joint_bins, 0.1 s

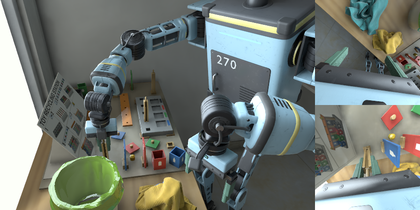R joints 96 21 -109 55 -83 68 -25, 597 -211 118, 0 0 -100, -86 51 0, 19. L joints 92 37 -74 86 80 -98 47, 535 227 269, 0 0 -100, 0 -100 0, 110. Torso joints 490. Base. Camera 908 465 771, -55 -64 -54, -76 65 1

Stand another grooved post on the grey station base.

132 133 128 139 127 129 133 1 128 128 128 128 128 128 128 255 128 128 128 128
